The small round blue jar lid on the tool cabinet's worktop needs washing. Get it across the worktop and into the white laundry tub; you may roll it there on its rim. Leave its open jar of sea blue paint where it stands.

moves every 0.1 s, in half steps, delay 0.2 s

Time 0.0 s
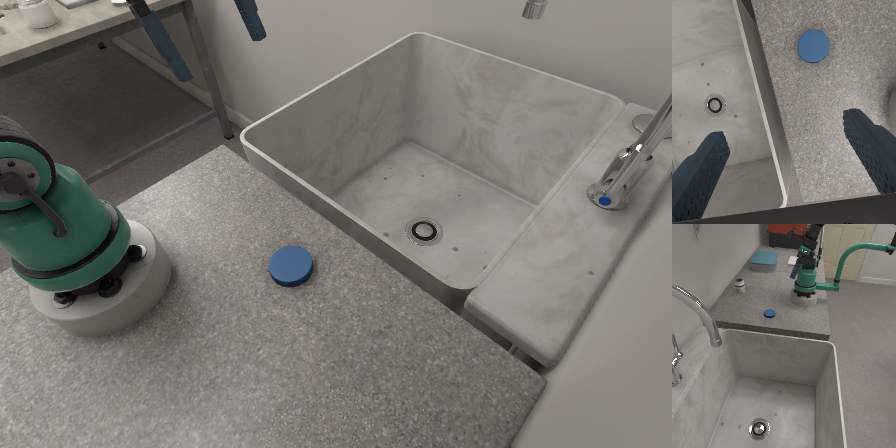C551 R470545340529594483426511434076

hold
R504512491501498503500
R510532478501494506500
R519554464502488508500
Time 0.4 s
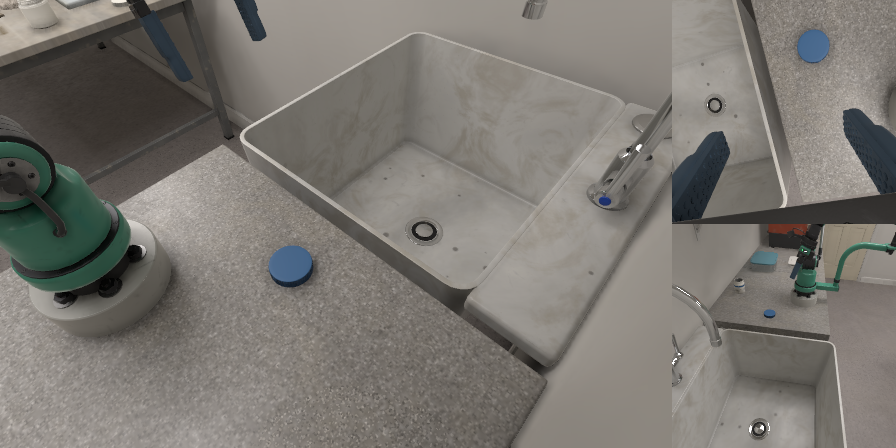C551 R470545340528594483426510434076

R524568453502484511500
R525578447503484514500
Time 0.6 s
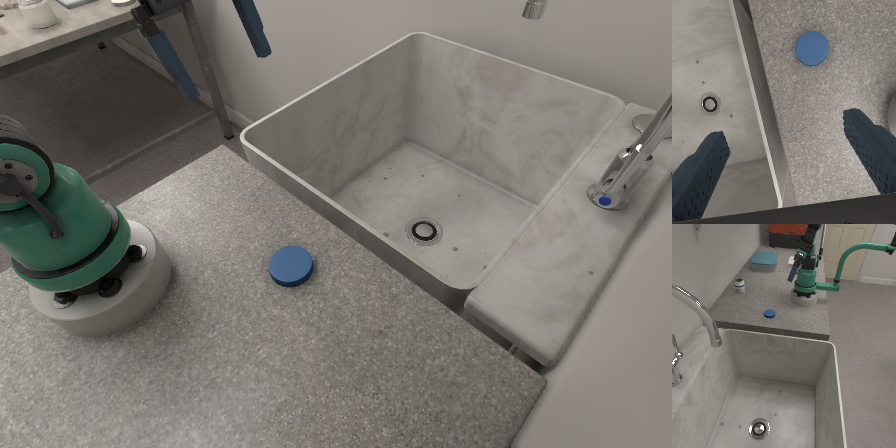C551 R472551336526595485428509431076

R526580446503484514500
R528580447501484513500
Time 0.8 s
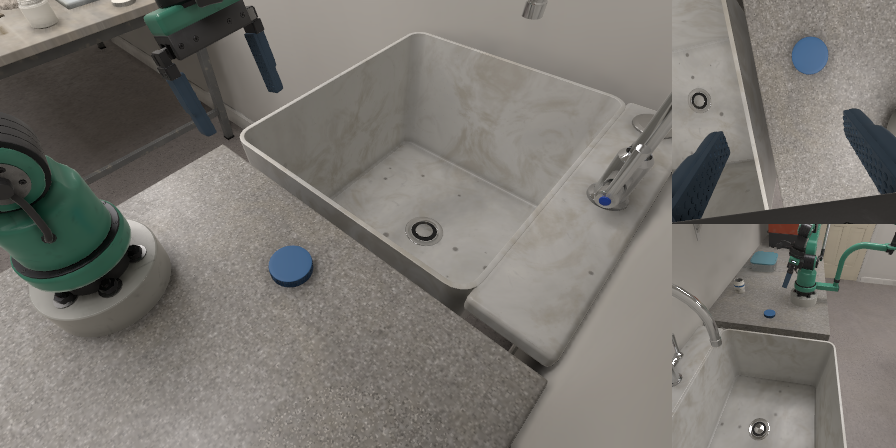C551 R475561329521597488433505426076

R527580448502484511500
R524580449502486511500
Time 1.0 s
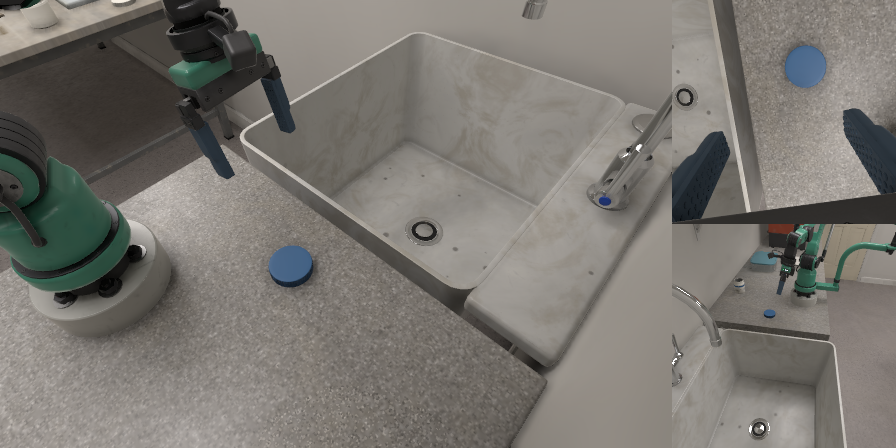C551 R478568325518598489436503423076

R522578452501488510500
R518566462500492507500
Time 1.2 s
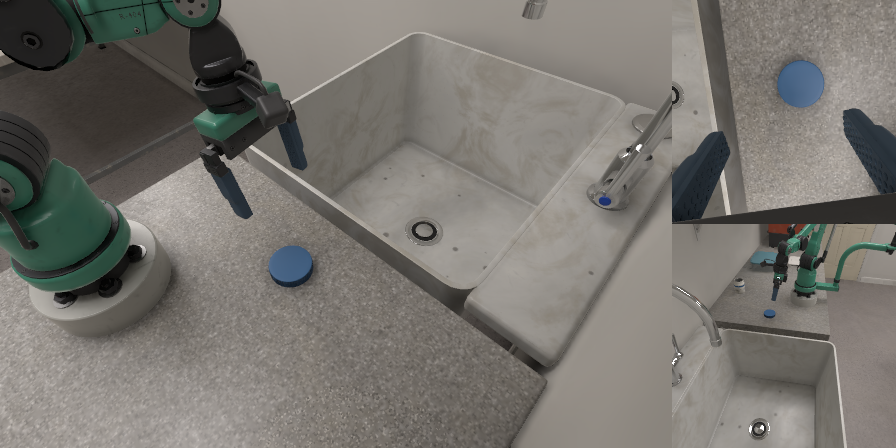C551 R480576319515599491440502420076

R513550473501496503500
R507532486
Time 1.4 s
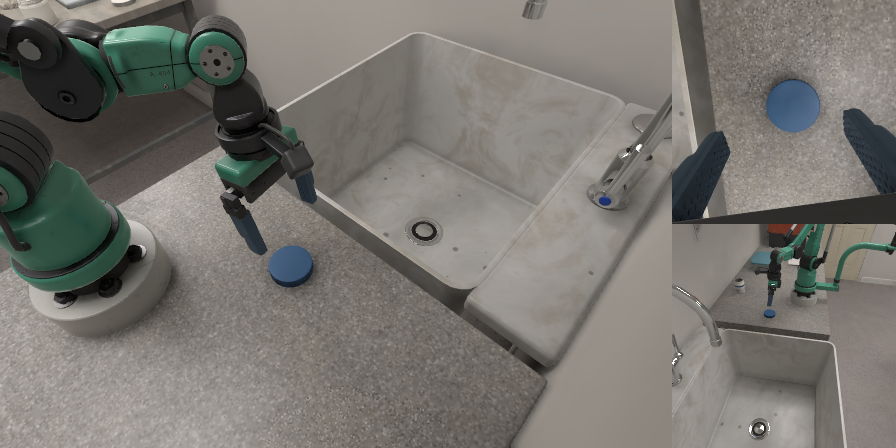C551 R482584315512599492443500418076

R503514492
R501502498
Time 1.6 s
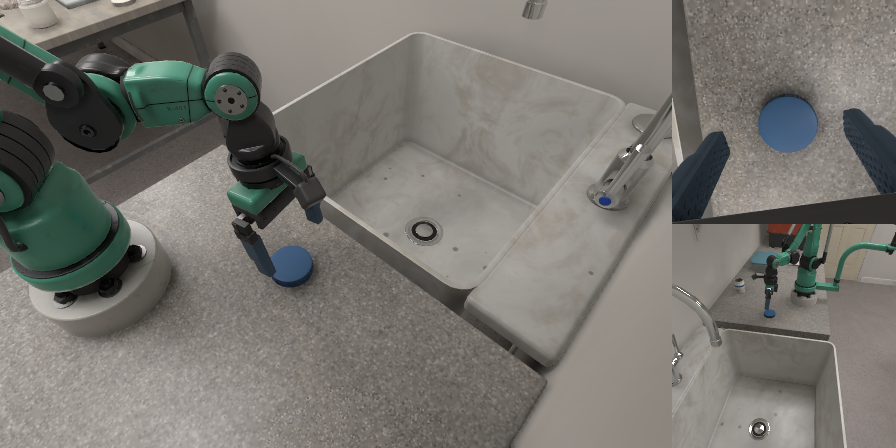C551 R483588313512599492443500418076

hold
hold
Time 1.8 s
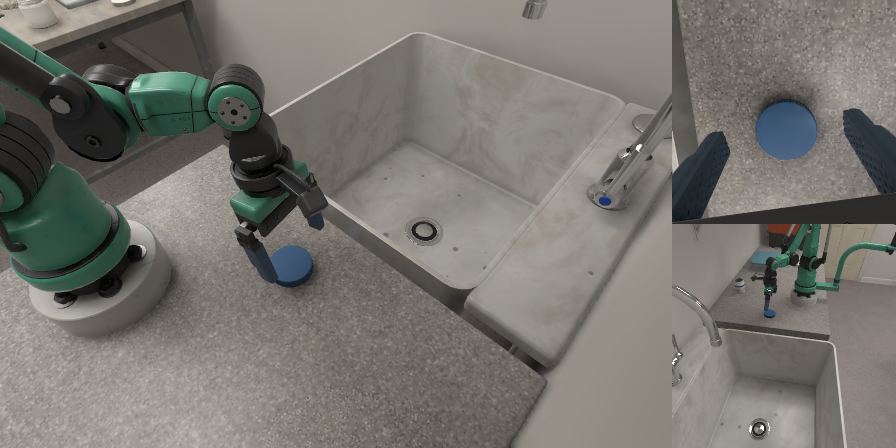C551 R483588313512599492443500418076

hold
R494516506504498508500
R488534511509498515500
R488546511511500517500
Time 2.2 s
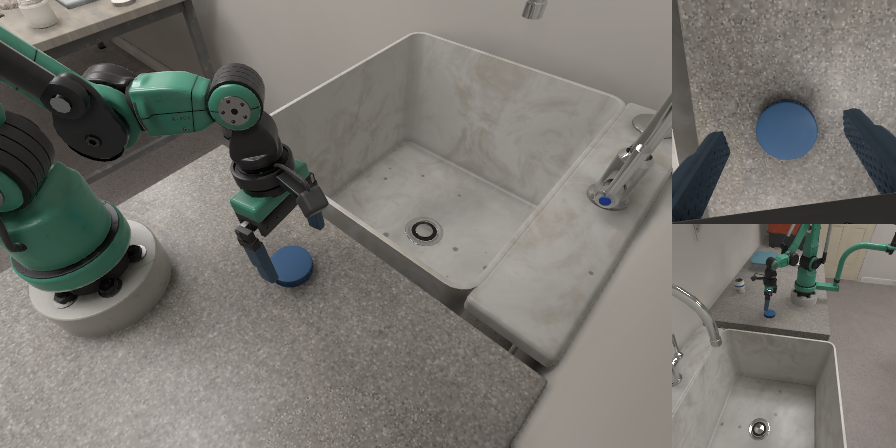C551 R483588313511599493443500418076

R489550509508502513500
R493544507506500509500
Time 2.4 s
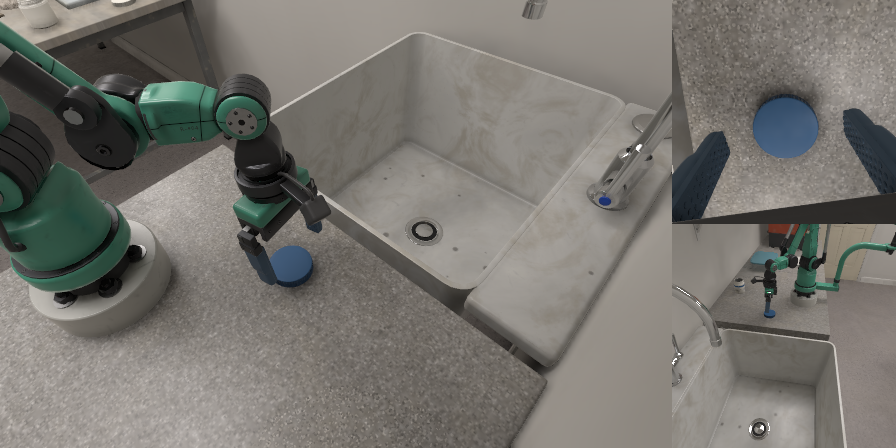C551 R482594315504600497444500417076

R498530503
R499514502
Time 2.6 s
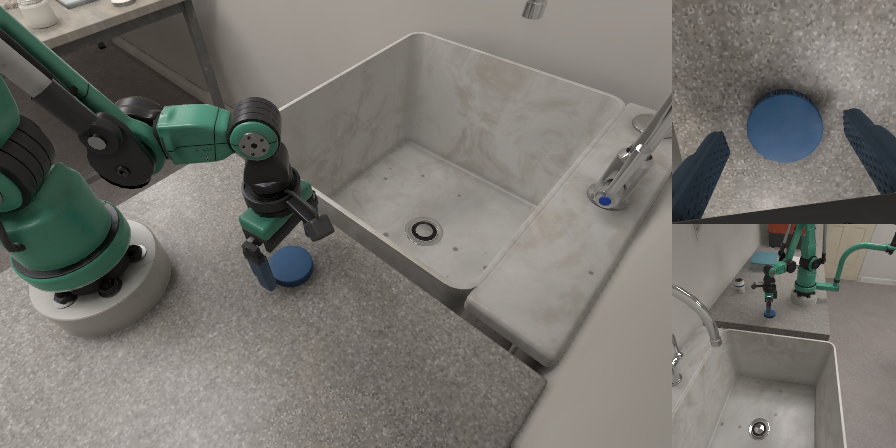C551 R481598315501600499443500418076

hold
hold
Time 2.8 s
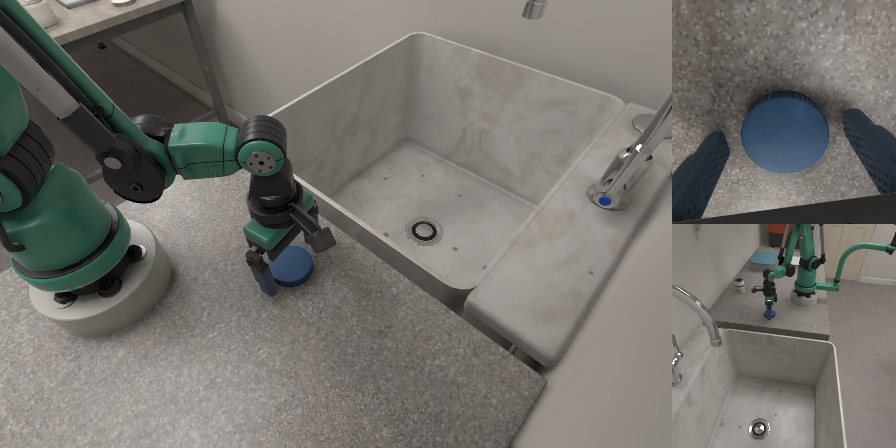C551 R481601316500600500444500417076

R500500500500500500475
hold
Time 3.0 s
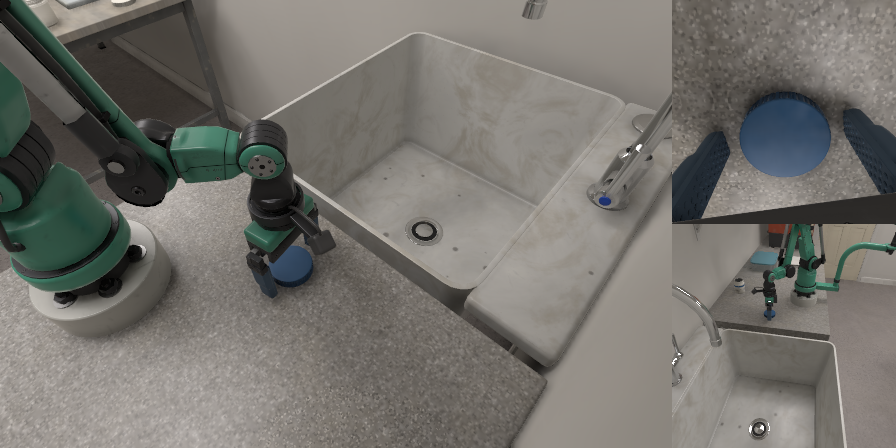C551 R481601316500600500444500417076

hold
hold
hold
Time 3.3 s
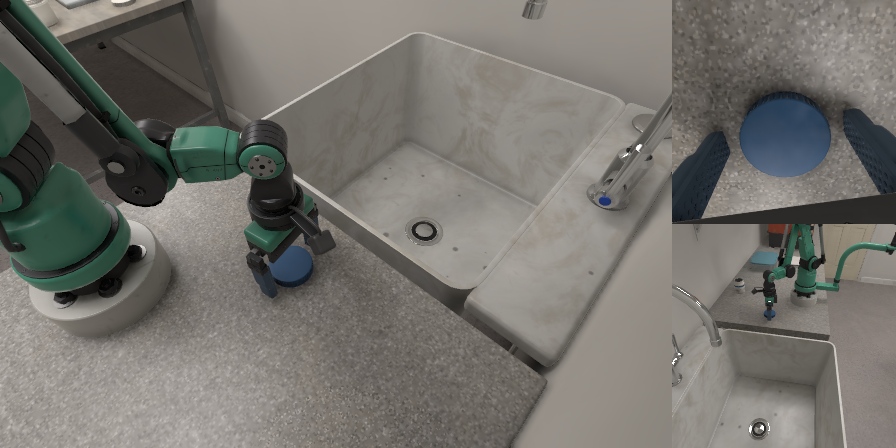C551 R481601316500600500444500417055

hold
R500496500
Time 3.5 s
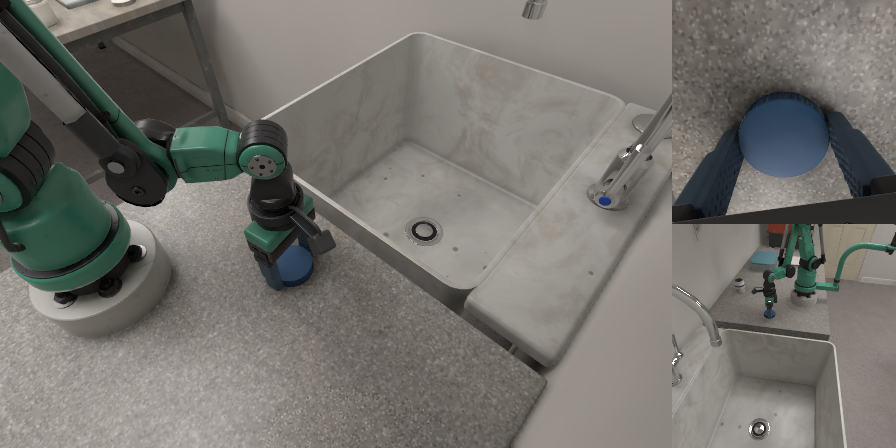C551 R481601316500600500444500417054

R502482501499500497497
R504468501498500496500
R508456506492500490500
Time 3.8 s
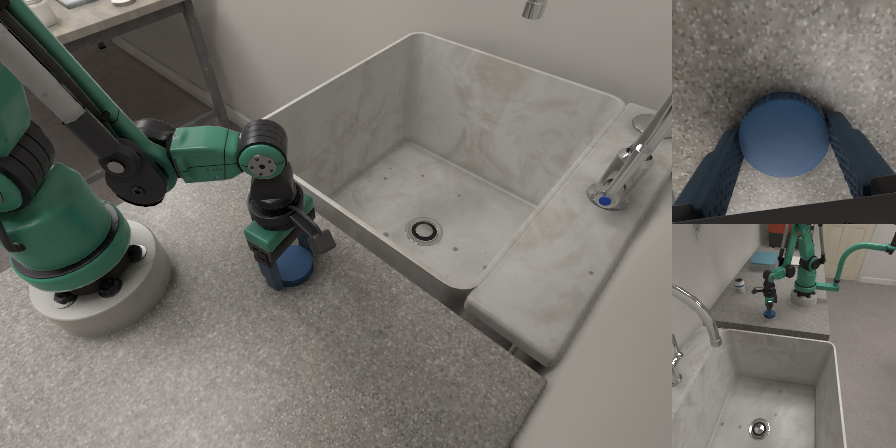C551 R481600316500600500444500417054

R513454509488500482497
R515464510489500481497
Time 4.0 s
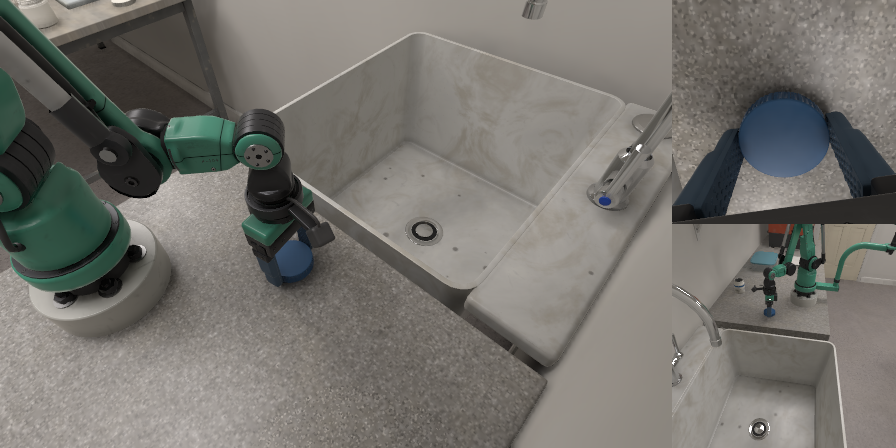C551 R481596316502600499444500417054

R514478507491500485497
R509490504494500491497
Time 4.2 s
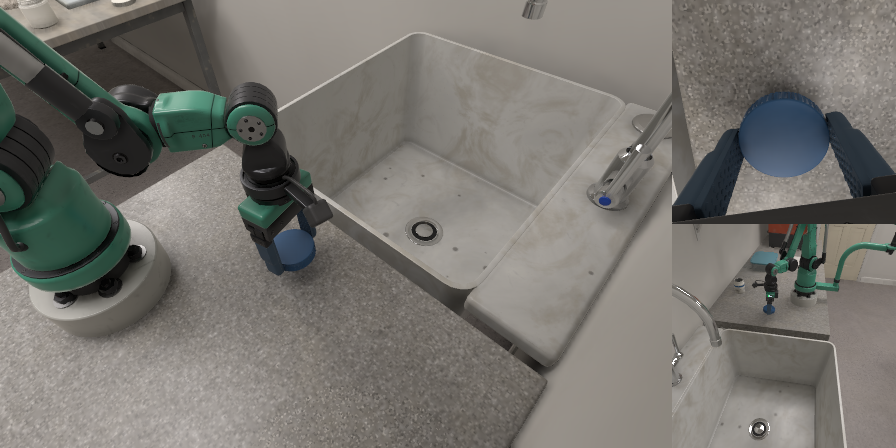C551 R483591317511599493444500417054

R503498502498500496497
hold
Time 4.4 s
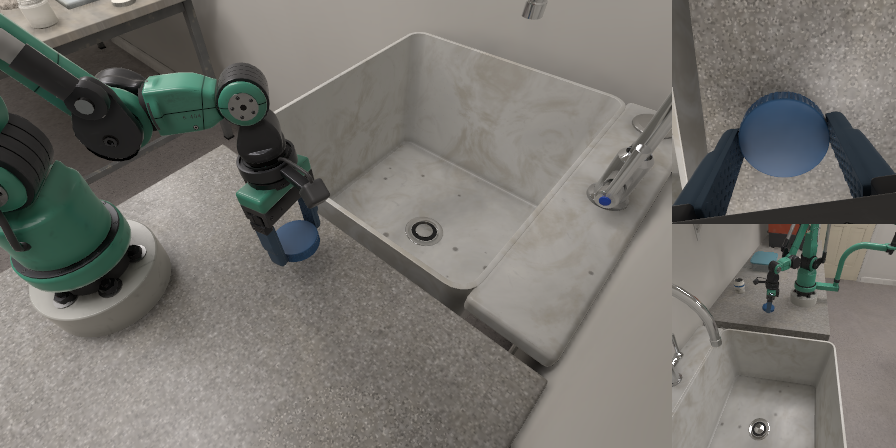C551 R484589318514599491444500417054

hold
R505500503498494496500
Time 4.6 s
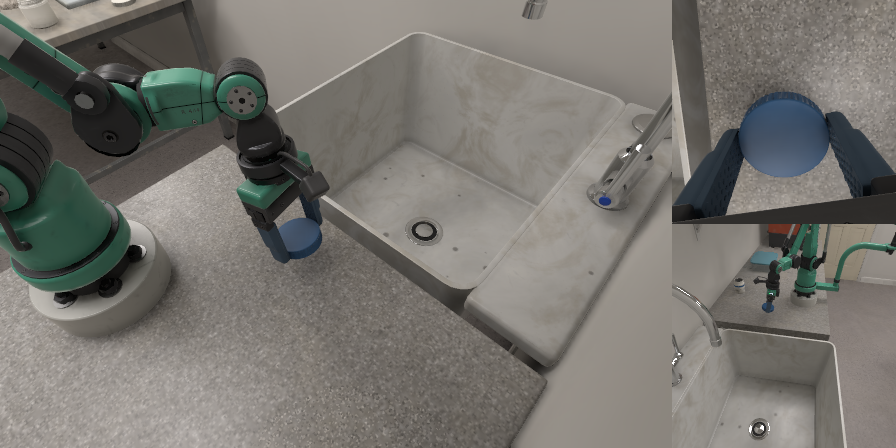C551 R484589318515598490444500417054

R513498509496488488500
R522496517493480481500
